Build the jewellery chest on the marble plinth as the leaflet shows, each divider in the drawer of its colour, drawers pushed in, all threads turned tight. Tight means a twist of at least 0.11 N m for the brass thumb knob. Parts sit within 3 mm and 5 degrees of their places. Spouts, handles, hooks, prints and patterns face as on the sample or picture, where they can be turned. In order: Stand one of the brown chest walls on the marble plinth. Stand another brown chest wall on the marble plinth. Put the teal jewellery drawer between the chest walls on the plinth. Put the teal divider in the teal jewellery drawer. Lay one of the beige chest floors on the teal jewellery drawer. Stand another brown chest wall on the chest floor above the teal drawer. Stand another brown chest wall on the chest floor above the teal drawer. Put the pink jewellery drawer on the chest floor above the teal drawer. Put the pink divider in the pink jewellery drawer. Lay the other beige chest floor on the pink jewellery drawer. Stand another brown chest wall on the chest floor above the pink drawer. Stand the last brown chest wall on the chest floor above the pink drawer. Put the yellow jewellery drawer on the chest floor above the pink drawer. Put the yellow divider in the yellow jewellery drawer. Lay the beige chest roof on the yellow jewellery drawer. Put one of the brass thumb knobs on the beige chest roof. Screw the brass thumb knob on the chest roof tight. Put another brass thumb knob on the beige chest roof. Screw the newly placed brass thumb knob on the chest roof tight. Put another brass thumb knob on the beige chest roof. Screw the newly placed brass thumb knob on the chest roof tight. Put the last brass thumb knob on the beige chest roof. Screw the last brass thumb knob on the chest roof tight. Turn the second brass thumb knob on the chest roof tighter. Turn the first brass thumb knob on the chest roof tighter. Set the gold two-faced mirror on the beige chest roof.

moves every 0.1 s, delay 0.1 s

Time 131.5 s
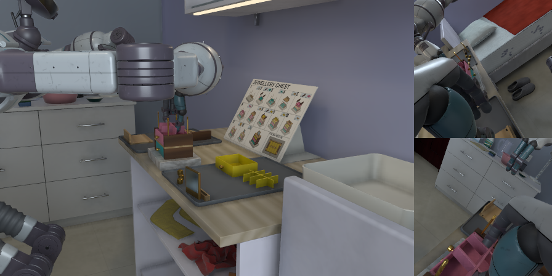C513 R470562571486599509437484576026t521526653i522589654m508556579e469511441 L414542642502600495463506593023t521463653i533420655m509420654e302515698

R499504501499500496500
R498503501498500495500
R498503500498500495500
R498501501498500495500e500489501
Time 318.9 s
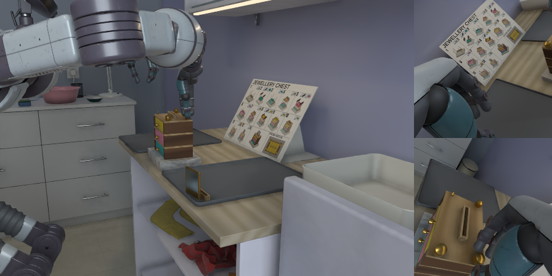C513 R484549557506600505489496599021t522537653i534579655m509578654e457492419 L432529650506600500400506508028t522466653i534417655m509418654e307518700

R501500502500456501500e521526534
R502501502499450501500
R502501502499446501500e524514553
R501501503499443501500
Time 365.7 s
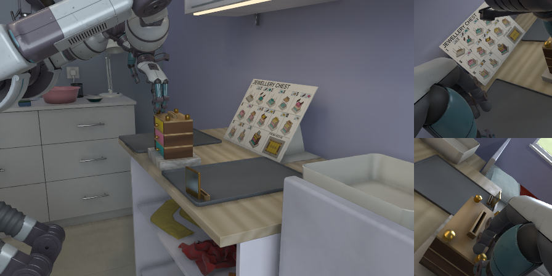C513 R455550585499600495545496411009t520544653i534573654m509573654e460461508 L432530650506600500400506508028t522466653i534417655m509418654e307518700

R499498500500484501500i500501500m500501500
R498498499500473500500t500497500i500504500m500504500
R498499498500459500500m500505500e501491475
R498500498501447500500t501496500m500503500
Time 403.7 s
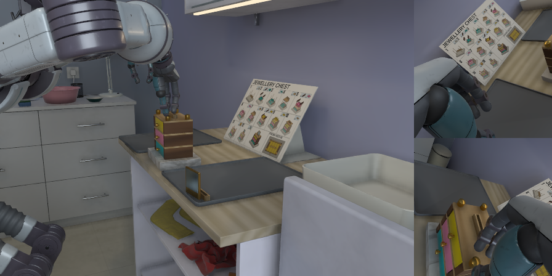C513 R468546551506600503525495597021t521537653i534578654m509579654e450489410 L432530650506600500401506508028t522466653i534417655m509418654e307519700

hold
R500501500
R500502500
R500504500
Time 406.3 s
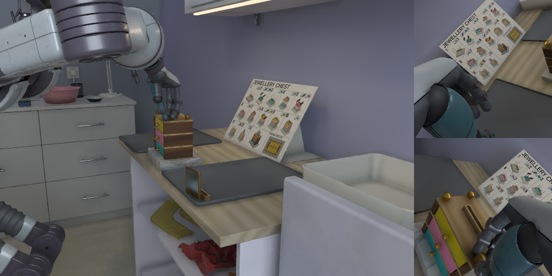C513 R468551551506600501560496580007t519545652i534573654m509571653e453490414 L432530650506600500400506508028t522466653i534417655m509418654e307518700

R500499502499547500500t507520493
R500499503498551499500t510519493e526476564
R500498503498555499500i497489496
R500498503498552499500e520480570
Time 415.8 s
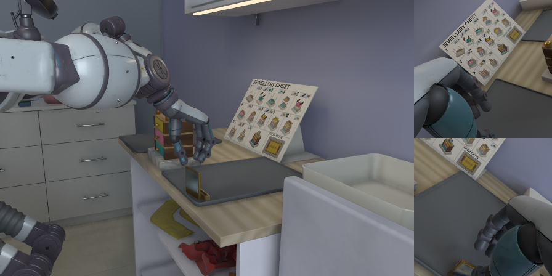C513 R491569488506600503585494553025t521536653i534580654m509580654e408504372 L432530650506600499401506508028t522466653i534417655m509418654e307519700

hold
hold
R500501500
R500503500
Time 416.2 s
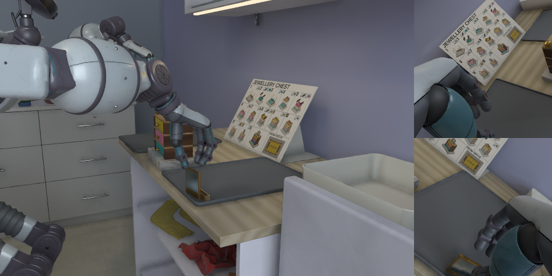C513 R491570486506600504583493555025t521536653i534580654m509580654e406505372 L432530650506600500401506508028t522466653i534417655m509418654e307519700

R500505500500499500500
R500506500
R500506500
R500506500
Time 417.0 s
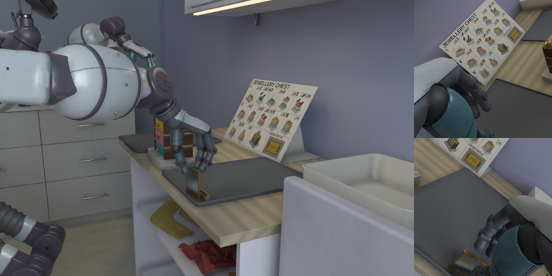C513 R491574486506600504583493555025t521536653i534580654m509580654e407506372 L432530650506600500400506508028t522466653i534417655m509418654e307519700

R500505500
R500505500
hold
hold
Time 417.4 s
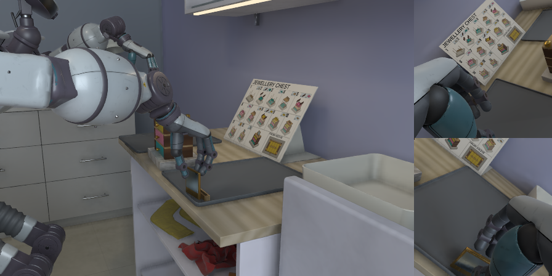C513 R491577486506600504583493555025t521536653i534580654m509580654e407507372 L432530650506600500400506508028t522466653i534417655m509418654e307519700

hold
Rt501503500i500499500m500498500
Rt501505500i500496500m500496500
Rt500505500m500496500
Rt500505500i500496500m500496500
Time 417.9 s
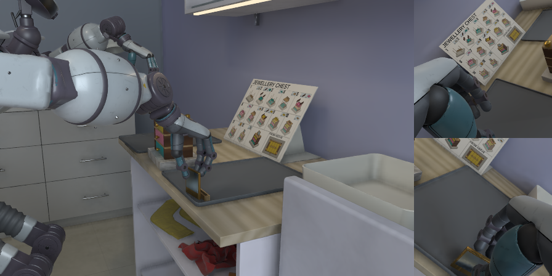C513 R491577486506600504583493555017t521540653i534577654m509577654e407507372 L432530650506600500400506508028t522466653i534417655m509418654e307519700

Rt500504500i500496500m500496500
Rt500504500i500496500m500496500
Rt500504500i500496500m500495500
Rt500504500i500496500m500495500
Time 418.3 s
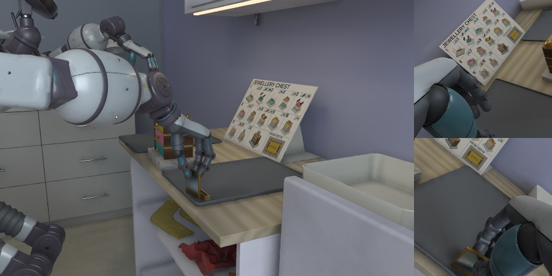C513 R491577486506600504583493555008t522544653i534573654m509573654e407507372 L432530650506600500400506508028t522466653i534417655m509418654e307519700

Rt500504500i500496500m500495500
Rt499500500i499496500m501500500
Rt500504499i499499500m500499499
Rt501513495i499496498m499495497
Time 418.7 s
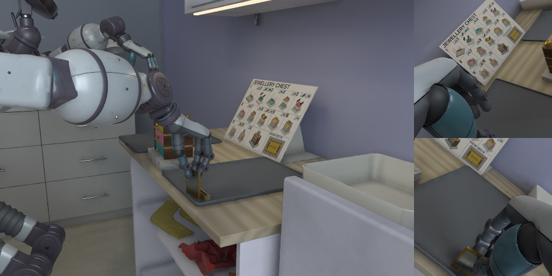C513 R491577486506600504583493555004t521545654i534570655m509570655e407507372 L432530650506600500400506508028t522466653i534417655m509418654e307519700

Rt502521492i498492497m499491496
Rt503523491i498490496m499489495
Ri498489496
hold
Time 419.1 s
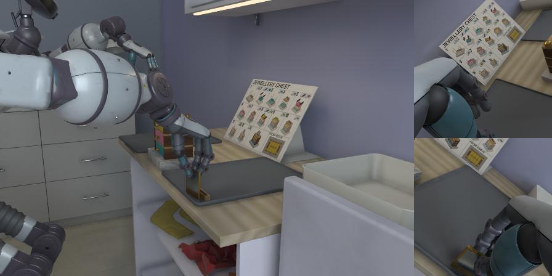C513 R491577486506600504583493555000t521548653i533570654m509569654e407507372 L432530650506600500400506508028t522466653i534417655m509418654e307519700

hold
R500493500
R500485501
R499476506
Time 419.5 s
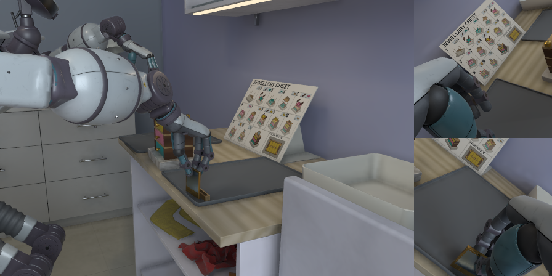C513 R491575486506600504583493555000t521548653i534569654m509569654e407507372 L432530650506600500400506508028t522466653i534417655m509418654e307519700

R497471512500501501500e507486505
R496463519
R495457525499502502500
R494453533499502502500
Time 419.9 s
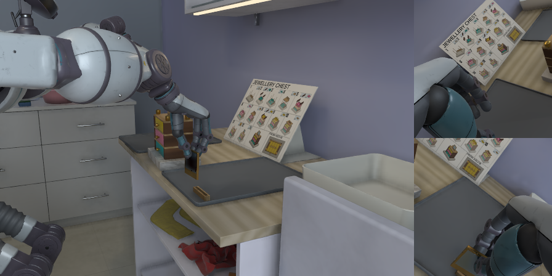C513 R489560493504600504584494554000t521548653i534569654m509569654e411500375 L432530650506600500400506508028t522466653i534417655m509418654e307518700

R493450539500502502500
R491451545500502503500e536476527
R490454549500503503500
R490461551500503503500e541478536
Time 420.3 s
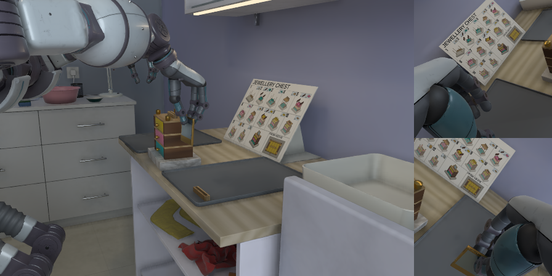C513 R486543508501600504586497552000t521548653i534569654m509569654e421493382 L432530650506600500400506508028t522466653i534417655m509418654e307518700

R490466551500503503500e540479539
R490475550500503503500e537478541
R490482550501503503500e533475543
R489490550501503502500e530477543
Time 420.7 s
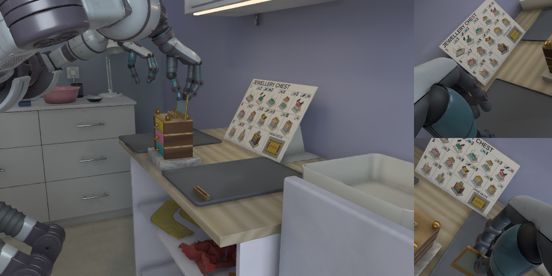C513 R482530529497600504588501548000t521548653i534569654m509569654e437483398 L432530650506600500400506508028t522466653i534417655m509418654e307519700

R489495550501503502500e529480546
R489499550500503502500e528482548
R490500549500503503500e526484550
R491501547501503503500e523489545
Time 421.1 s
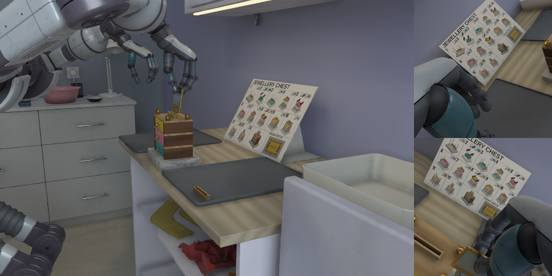C513 R476528552493600504590504543000t521548653i534569654m509569654e452473421 L432530650506600500400506508028t522466653i534417655m509418654e307519700

R491503542501503502500e519491542
R492504535501503501500e515493536
R493504529501502501500t502521492e511494530
R495505522501501501500
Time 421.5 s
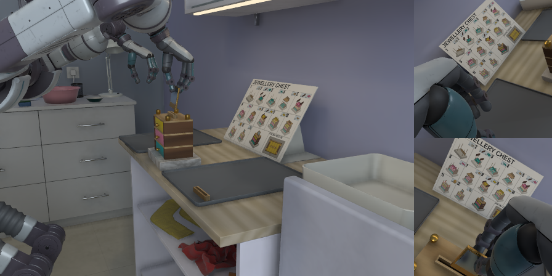C513 R473530566491599505591506540000t521548653i534569654m509569654e458470434 L432530650506600500400506508028t522466653i534417655m509418654e307518700

R497505515
R498505508
R500505503
hold
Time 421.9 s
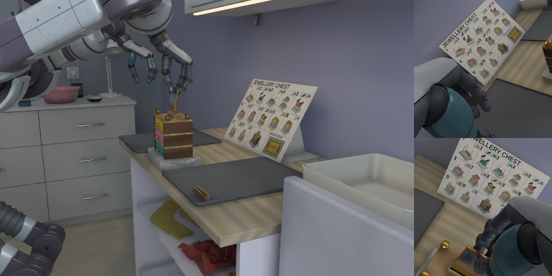C513 R472532572490599506592507540000t521548653i534569654m509569654e460470441 L432530650506600500400506508028t522466653i534417655m509418654e307518700

hold
hold
R500500499500501500500
R500501499
R500502499500501500500
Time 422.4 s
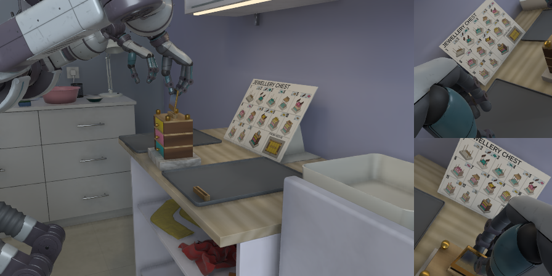C513 R472532572490599506592507539000t521548653i534569654m509569654e461470441 L432530650506600500400506508028t522466653i534417655m509418654e307518700

R500503499
R500503499500501500500
R500503499
R501502500
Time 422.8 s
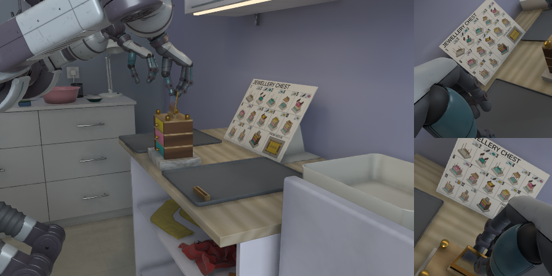C513 R472533571490599506592507538000t521548653i534569654m509569654e461471441 L432530650506600500400506508028t522466653i534417655m509418654e307518700

R502502500
R502501500
R502501500
R501500500501500498500
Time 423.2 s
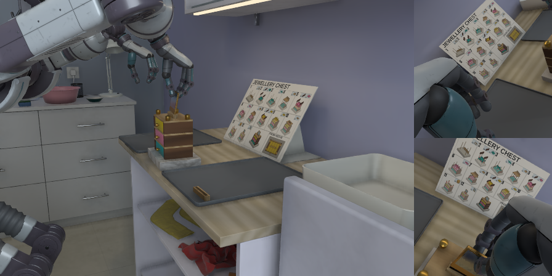C513 R473534571490599506592507538000t521548653i534569654m509569654e461471441 L432530650506600500400506508028t522466653i534417655m509418654e307518700

R500500499
R498500498501500497500
R497500498501501496500
R496501498500501495500
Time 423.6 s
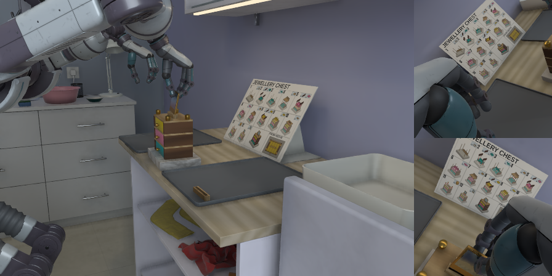C513 R473534571493599507592504538000t521548653i534569654m509569654e461472441 L432530650506600500400506508028t522466653i534417655m509418654e307518700

R495501499500500495500
R495502500499500494500
R495502500498500494500e499492508
R495502501497500495500e499490509
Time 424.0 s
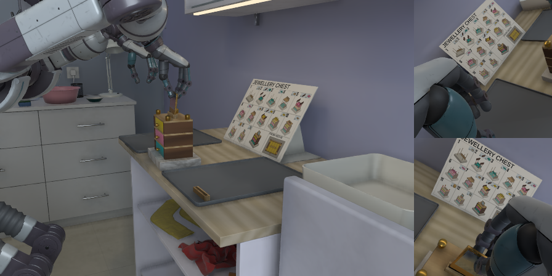C513 R471535571500600508593497537000t521548653i534569654m509569654e461471441 L432530650506600500400506508028t522466653i534417655m509418654e307518700

R496502502498500496500
R496502501498500496500
R497501500
R498500500499500499500
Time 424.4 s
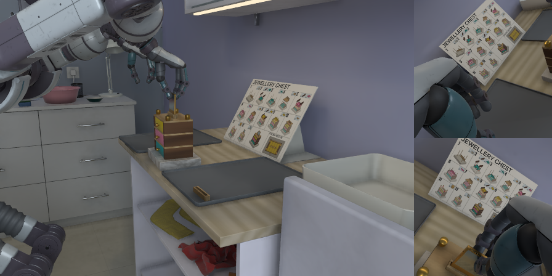C513 R470536571507600505592492537000t521548653i534569654m509569654e460468444 L432530650506600499400506508028t522466653i534417655m509418654e307519700

hold
hold
R500501500
R500502501499500499500
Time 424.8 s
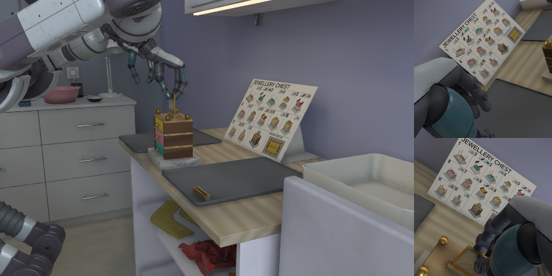C513 R469536571508600504592491537000t521548653i534569654m509569654e460467445 L432530650506600500400506508028t522466653i534417655m509418654e307519700

R500503501
R500503501
R500504500499500500500
R500503500
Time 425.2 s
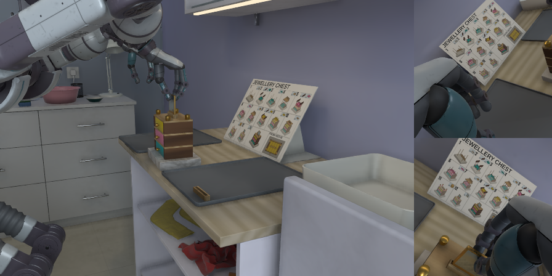C513 R469537571509600503592491537000t521548653i534569654m509569654e461467446 L432530650506600500400506508028t522466653i534417655m509418654e307519700

R500502501
hold
hold
Rt501520492i498489495
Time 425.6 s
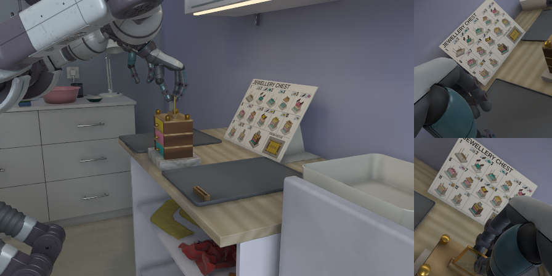C513 R469538571509600502592491537000t521548653i534569654m509569654e461468447 L432530650506600500400506508028t522466653i534417655m509418654e307519700

hold
hold
Rt501510497i499495498m500495498
R500499500t500500501i500500501m500499500
Rt500499500m500501500
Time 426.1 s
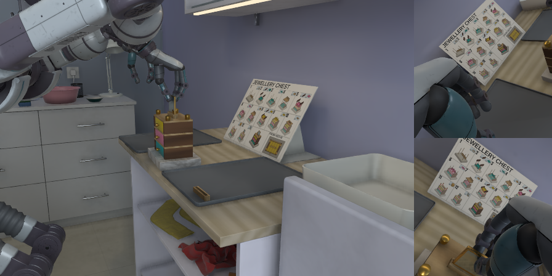C513 R469538571509600502592491537001t521548653i534569654m509569654e461468447 L432530650506600500400506508028t522466653i534417655m509418654e307519700

R500498500i500501500
R500497500t500500499m500501499
R500495500t500500499i500502499
R500491500t500496500i500505500m500505500
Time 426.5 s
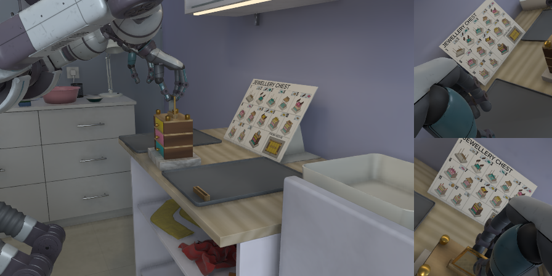C513 R469537571509600502592491537005t521546653i534571654m509571654e461467447 L432530650506600500400506508028t522466653i534417655m509418654e307519700

R500487498t500490500i500509500m500509500
R501483491500499500500e498506487
R503480481500497500500e496513474
R506481468500495501500t500498500e489513458
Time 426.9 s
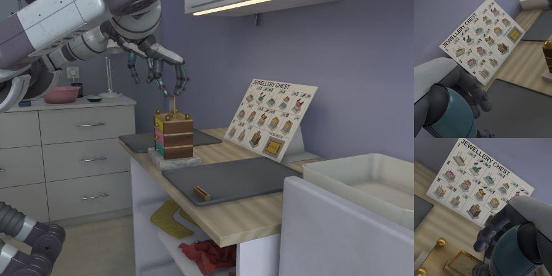C513 R469531569509600502592491538022t521537653i534579654m509579654e460469441 L432530650506600499401506508028t522466653i534417655m509418654e307519700

R509483457500494501500e481511446
R510492445500492501500e473518433
R511504436500490501500e465528424
R513517431500490502500e459537422
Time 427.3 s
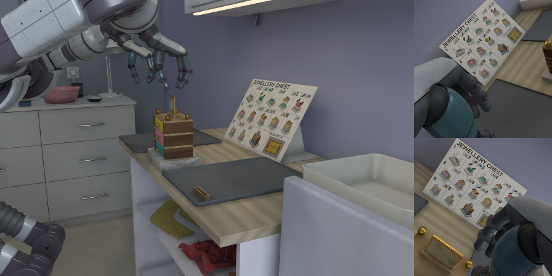C513 R473526551508600503588492547024t521536653i534580654m509580654e449476415 L432530650506600499401506508028t522466653i534417655m509418654e307519700

R513525432500490502500e455541427
R511528441500491502500e457539440
R508527451500493501500e461532454
R506522464500495501500e469522468
